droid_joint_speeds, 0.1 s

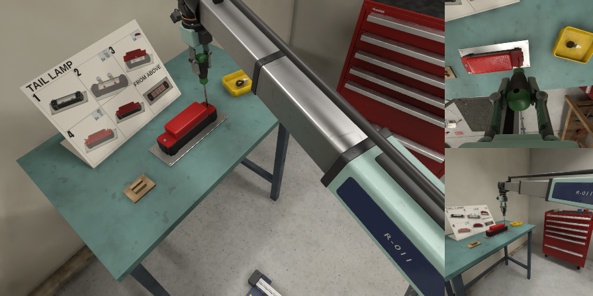R joints 16 100 199 199 0 -100 168, 859 -238 219, 0 0 -100, -7 -100 0, 33. Torso joints 667. Base. Camera 298 238 733, 46 -43 -78, -74 -67 -7

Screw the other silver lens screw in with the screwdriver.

[0.00, 0.03, 0.000, 0.000, -0.01, -0.04, -0.14, 0.81, 0.000, 0.000, 0.000, 0.00]
